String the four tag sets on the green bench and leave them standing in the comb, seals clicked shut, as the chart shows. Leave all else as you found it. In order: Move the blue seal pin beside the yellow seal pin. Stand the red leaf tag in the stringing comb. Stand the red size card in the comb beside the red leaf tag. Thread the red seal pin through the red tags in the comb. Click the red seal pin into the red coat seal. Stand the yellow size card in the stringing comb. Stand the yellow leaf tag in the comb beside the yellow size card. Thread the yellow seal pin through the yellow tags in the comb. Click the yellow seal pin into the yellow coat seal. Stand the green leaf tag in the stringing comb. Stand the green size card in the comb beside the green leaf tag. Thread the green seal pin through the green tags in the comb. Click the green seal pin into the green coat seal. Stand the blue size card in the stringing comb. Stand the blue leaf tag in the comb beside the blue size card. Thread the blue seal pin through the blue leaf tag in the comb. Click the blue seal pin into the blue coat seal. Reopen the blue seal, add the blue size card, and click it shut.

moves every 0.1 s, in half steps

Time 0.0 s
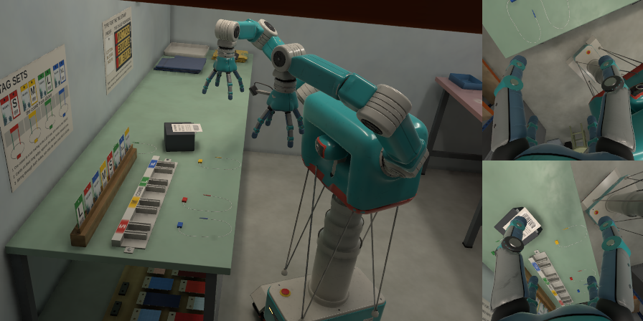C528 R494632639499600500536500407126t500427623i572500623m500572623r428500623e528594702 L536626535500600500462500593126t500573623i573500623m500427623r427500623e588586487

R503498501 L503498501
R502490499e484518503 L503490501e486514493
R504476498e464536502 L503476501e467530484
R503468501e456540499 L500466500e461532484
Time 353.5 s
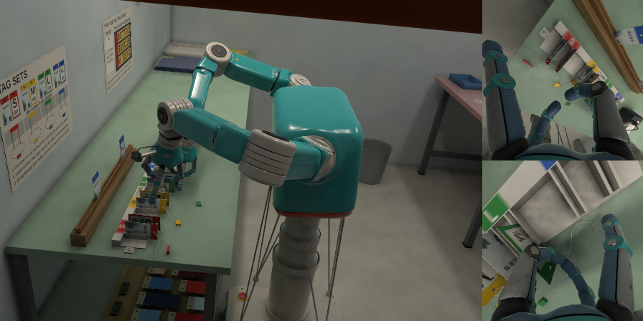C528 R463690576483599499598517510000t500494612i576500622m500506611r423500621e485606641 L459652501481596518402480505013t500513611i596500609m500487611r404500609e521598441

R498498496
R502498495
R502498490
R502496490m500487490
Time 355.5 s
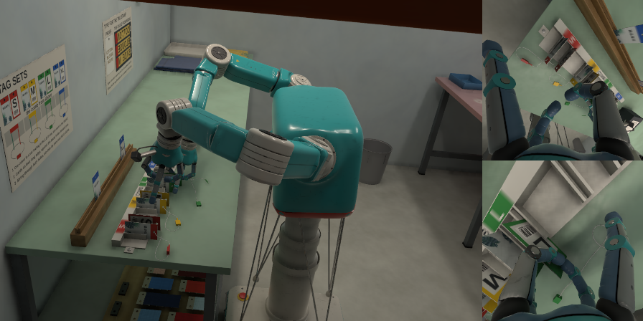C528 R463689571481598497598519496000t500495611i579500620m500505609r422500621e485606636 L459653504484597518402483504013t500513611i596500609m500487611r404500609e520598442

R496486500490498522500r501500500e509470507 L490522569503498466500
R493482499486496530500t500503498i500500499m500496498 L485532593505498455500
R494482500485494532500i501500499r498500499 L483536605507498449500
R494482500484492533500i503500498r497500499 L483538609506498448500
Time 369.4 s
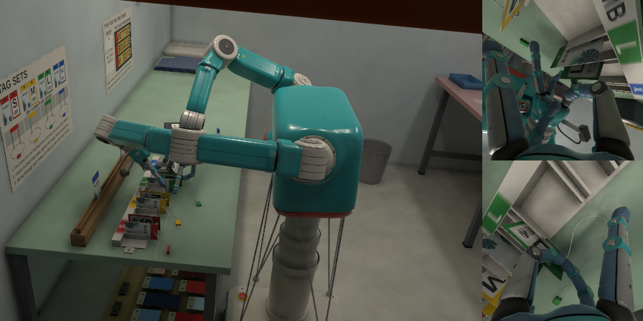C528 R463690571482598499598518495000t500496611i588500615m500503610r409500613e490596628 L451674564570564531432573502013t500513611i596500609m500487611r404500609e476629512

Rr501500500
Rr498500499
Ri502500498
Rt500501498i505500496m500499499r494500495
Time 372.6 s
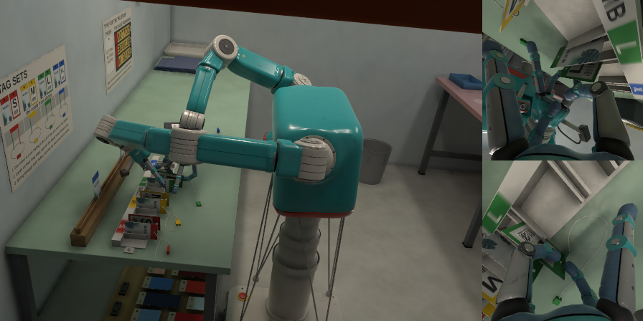C528 R463690571482598499598518495012t500487611i593500612m500513611r405500610e490596628 L451674564570564531432573502013t500513611i596500609m500487611r404500609e476629512

Ri503500497
hold
hold
hold
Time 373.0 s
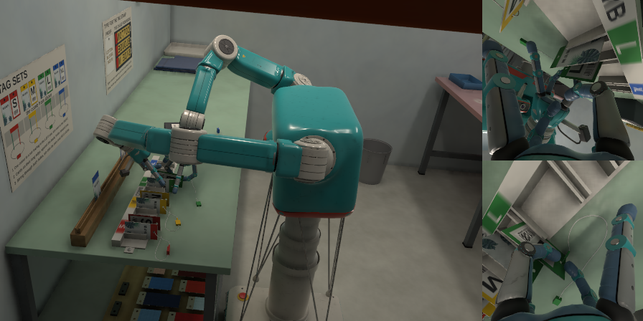C528 R463690571482598499598518495012t500487611i592500612m500513611r405500610e490596628 L451674564570564531432573502013t500513611i596500609m500487611r404500609e476629512

hold
hold
hold
hold
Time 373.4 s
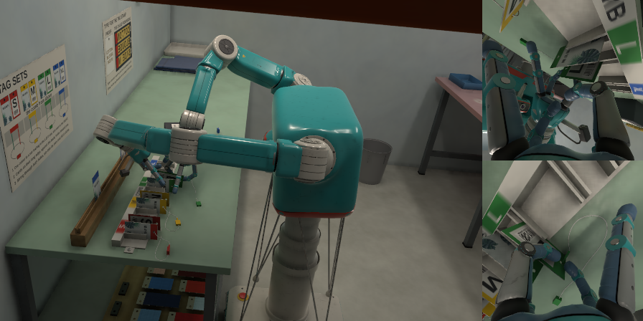C528 R463690571482598499598518495012t500487611i592500612m500513611r405500610e490596628 L451674564570564531432573502013t500513611i596500609m500487611r404500609e476629512

hold
hold
hold
hold
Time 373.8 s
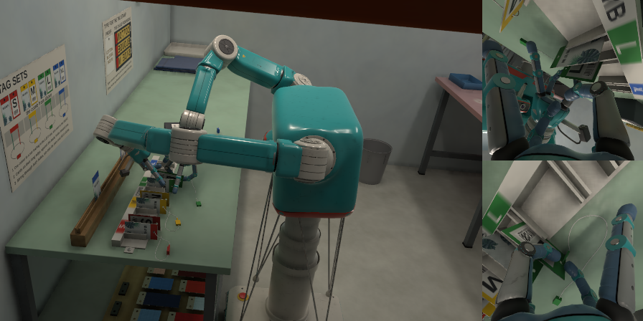C528 R463690571482598499598518495012t500487611i592500612m500513611r405500610e490596628 L451674564570564531432573502013t500513611i596500609m500487611r404500609e476629512

hold
hold
hold
hold
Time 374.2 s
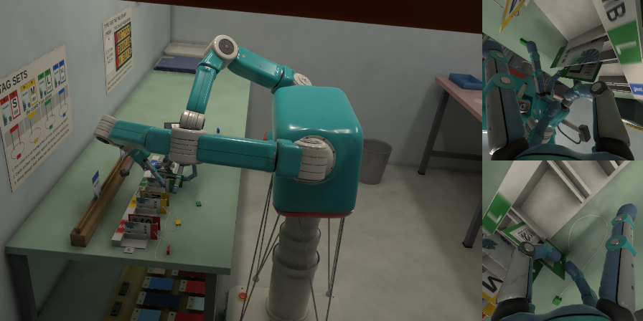C528 R463690571482598499598518495012t500487611i592500612m500513611r405500610e490596628 L451674564570564531432573502013t500513611i596500609m500487611r404500609e476629512

hold
hold
hold
hold
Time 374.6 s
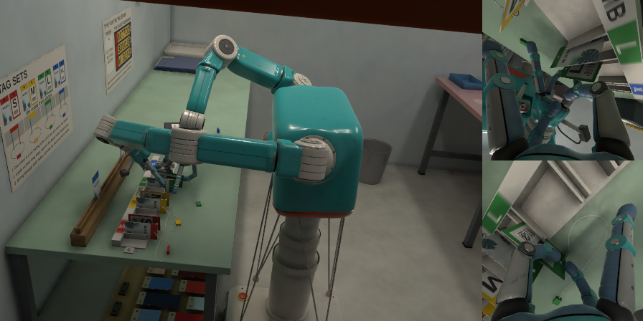C528 R463690571482598499598518495012t500487611i592500612m500513611r405500610e490596628 L451674564570564531432573502013t500513611i596500609m500487611r404500609e476629512

hold
hold
hold
hold
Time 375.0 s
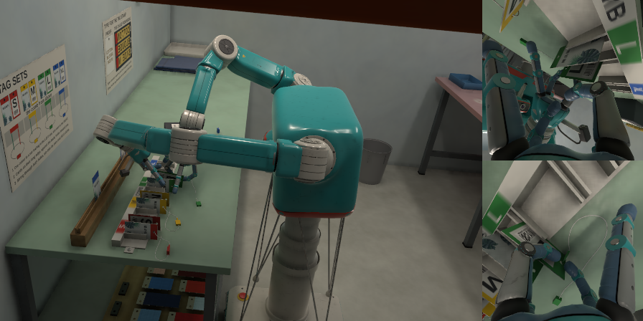C528 R463690571482598499598518495012t500487611i592500612m500513611r405500610e490596628 L451674564570564531432573502013t500513611i596500609m500487611r404500609e476629512

hold
hold
hold
hold
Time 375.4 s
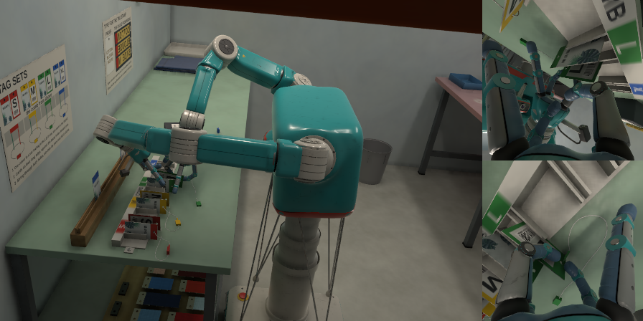C528 R463690571482598499598518495012t500487611i592500612m500513611r405500610e490596628 L451674564570564531432573502013t500513611i596500609m500487611r404500609e476629512

hold
hold
hold
hold
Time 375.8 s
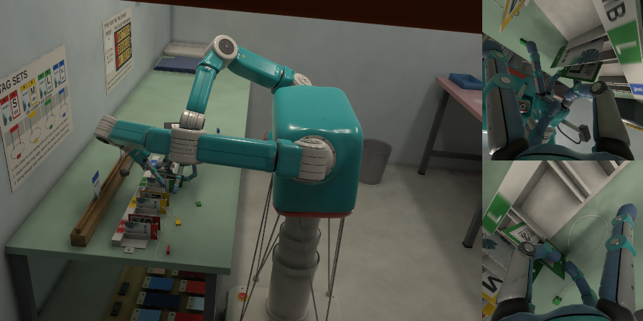C528 R463690571482598499598518495012t500487611i592500612m500513611r405500610e490596628 L451674564570564531432573502013t500513611i596500609m500487611r404500609e476629512

hold
hold
hold
hold
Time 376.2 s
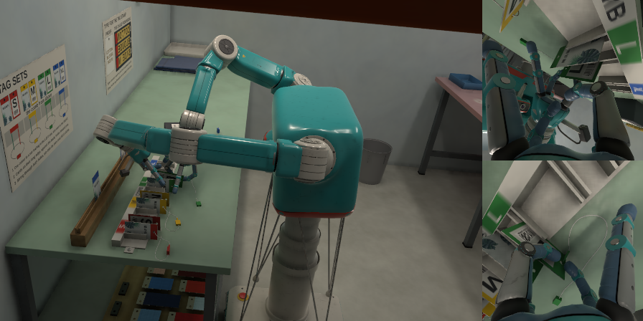C528 R463690571482598499598518495012t500487611i592500612m500513611r405500610e490596628 L451674564570564531432573502013t500513611i596500609m500487611r404500609e476629512

hold
hold
hold
hold
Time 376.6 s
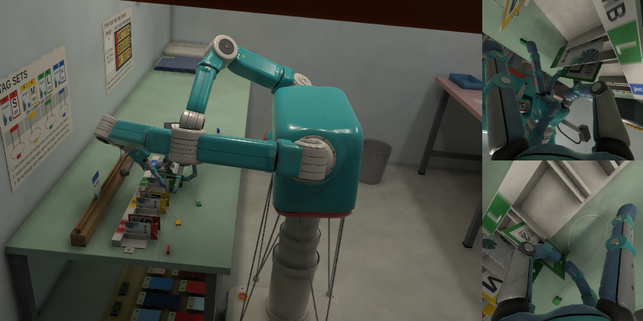C528 R463690571482598499598518495012t500487611i592500612m500513611r405500610e490596628 L451674564570564531432573502013t500513611i596500609m500487611r404500609e476629512

hold
hold
hold
hold
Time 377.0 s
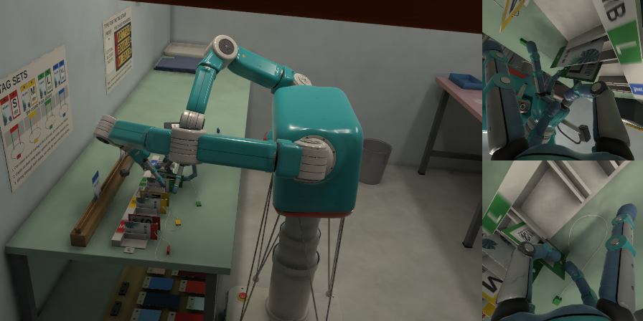C528 R463690571482598499598518495012t500487611i592500612m500513611r405500610e490596628 L451674564570564531432573502013t500513611i596500609m500487611r404500609e476629512

hold
hold
hold
R504498500
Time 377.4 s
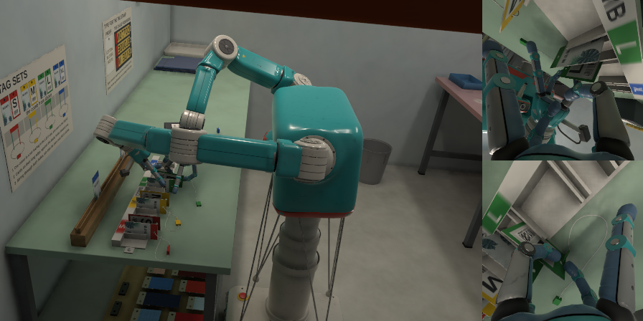C528 R463690571482598499598518495012t500487611i592500612m500513611r405500610e490596628 L451674564570564531432573502013t500513611i596500609m500487611r404500609e476629512

R510502502
R510508502500496496500
R505514502501494493500
R503518501502494490500
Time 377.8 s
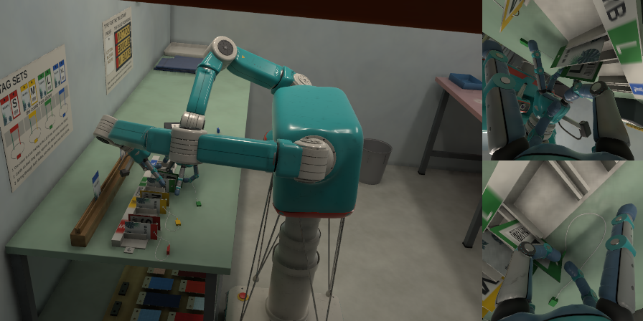C528 R465692572485599499599515497012t500487611i592500612m500513611r405500610e489598629 L451674564570564531432573502013t500513611i596500609m500487611r404500609e476629512

R503518501502492490500
R503514501501492493500
R501510502500496496500
R502504499501498497500
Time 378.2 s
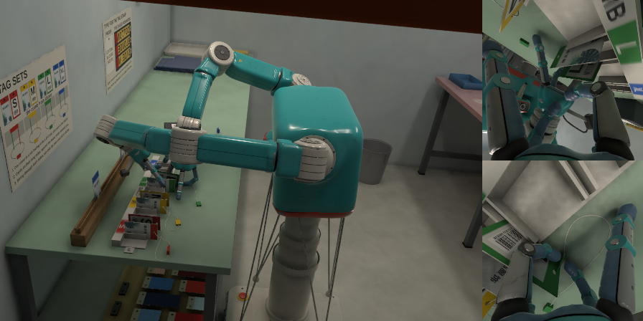C528 R465696572490600500600510502012t500487611i592500612m500513611r405500610e487603629 L451674564570564531432573502013t500513611i596500609m500487611r404500609e476629512

R502500499
hold
Rt500504500m500496500r499500499
Rt500505500m500495500
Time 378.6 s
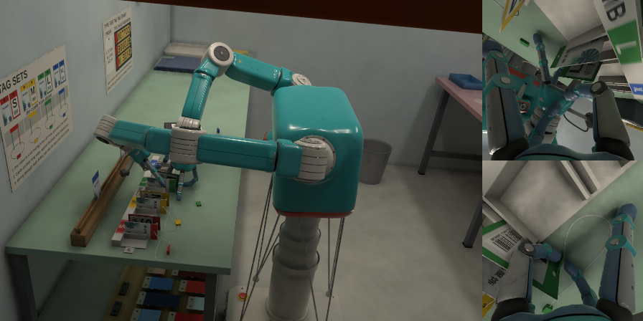C528 R465696572491600500600509503011t500488611i592500612m500512611r405500610e487603629 L451674564570564531432573502013t500513611i596500609m500487611r404500609e476629512

Rt500505500m500495500
Rt500505500m500495500r498500498
Rt500505500m500495500
Rt500502500m500499500
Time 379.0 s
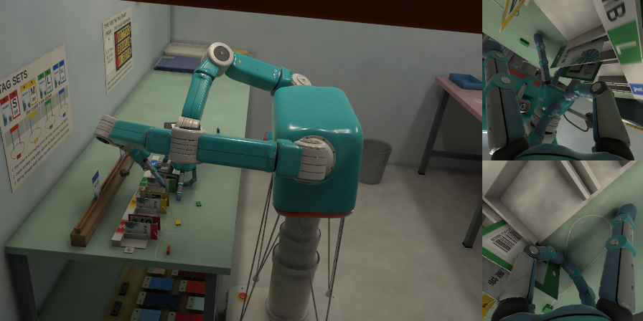C528 R465696572491600500600509503001t500493611i592500612m500508612r406500611e487603629 L451674564570564531432573502013t500513611i596500609m500487611r404500609e476629512

Rt500502498i503500497m500496496r498500498
Rt500503496i501500500m500493493r501500501
Ri498500502m500493494r504500503
R505494507t500504497i496500503m500493496r505500504
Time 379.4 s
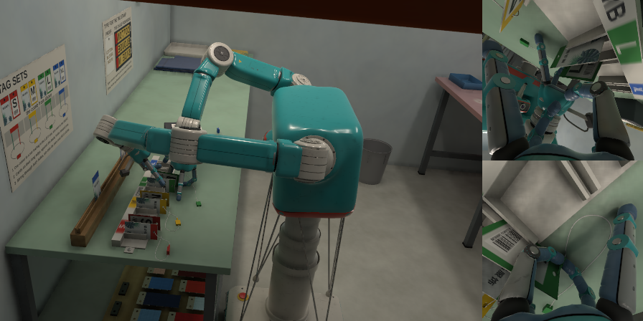C528 R465696572491600500600509503000t500494611i592500612m500506610r408500612e487603629 L451674564570564531432573502013t500513611i596500609m500487611r404500609e476629512

R508492514499500498500i495500504r505500504
R510494519500498494500t500503498m500495497r505500503
R513498521500496489500t500502499i498500501m500496498r501500501
R512502519500496489500i501500499
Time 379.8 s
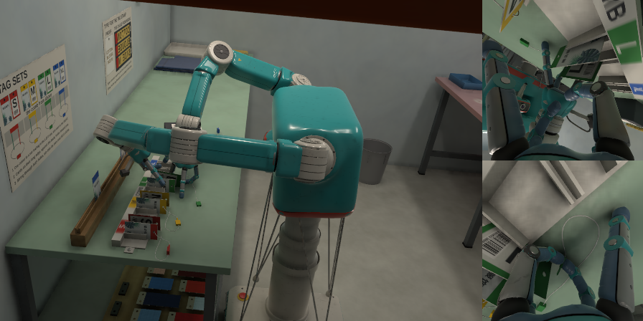C528 R467696575496600500600504504000t500493611i587500616m500506611r413500616e486603633 L451674564570564531432573502013t500513611i596500609m500487611r404500609e476629512

R511502515501496491500m500497498r500500499
R508500508t500501499i501500499m500499499r500500499
R503500503t500499500m500501500r501500501
Rt500498500m500502500r501500501
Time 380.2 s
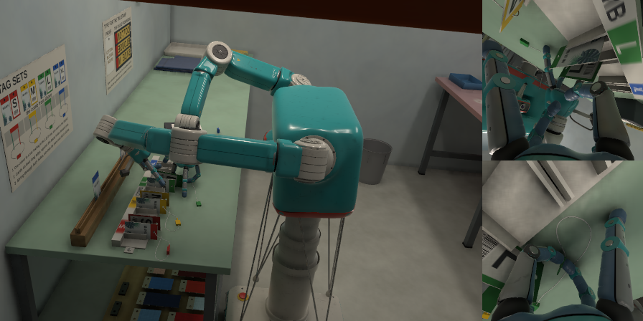C528 R468696577500600500600500506001t500493611i585500617m500507612r411500614e486604635 L451674564570564531432573502013t500513611i596500609m500487611r404500609e476629512

Rt500497499m500503499r504500503
Rt500496499i504500497m500504499r502500502
Rt500496500i510500492m500505500r497500498
Ri508500494
